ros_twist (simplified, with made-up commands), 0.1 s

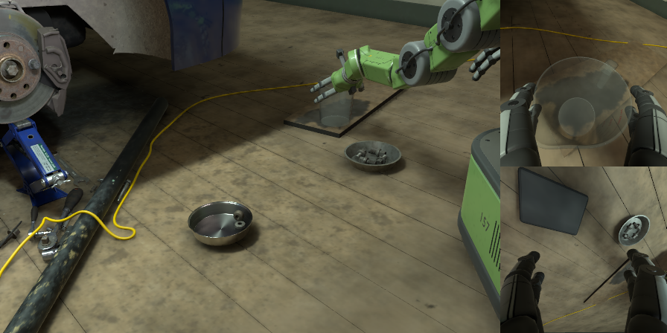R 468 58 277, 26 18 -95, -2 98 18, 126, tips 18 -74 147, 18 74 147, -18 74 147, -18 -74 147. L 784 442 134, 78 20 -59, 34 -93 13, 126, tips 18 77 145, 18 -78 145, -18 -76 145, -18 77 146. Camera -793 556 698, 88 10 -47, 9 -99 -5

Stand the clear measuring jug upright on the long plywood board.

right_twist: {linear: {x: 0.000, y: 0.000, z: 0.000}, angular: {x: 0.00, y: 0.00, z: 0.00}}
right_gripper: {position: 0.126}
right_thumb: {thumb_x: 0.000, thumb_y: 0.000, thumb_z: 0.000}
right_index: {index_x: 0.000, index_y: 0.000, index_z: 0.000}
right_middle: {middle_x: 0.000, middle_y: 0.000, middle_z: 0.000}
right_ring: {ring_x: 0.000, ring_y: 0.000, ring_z: 0.000}
left_twist: {linear: {x: -0.024, y: -0.003, z: 0.034}, angular: {x: 0.00, y: 0.00, z: 0.00}}
left_gripper: {position: 0.126}
left_thumb: {thumb_x: 0.000, thumb_y: 0.031, thumb_z: -0.021}
left_index: {index_x: 0.000, index_y: -0.033, index_z: -0.032}
left_middle: {middle_x: 0.000, middle_y: -0.048, middle_z: -0.030}
left_ring: {ring_x: 0.000, ring_y: 0.040, ring_z: -0.018}
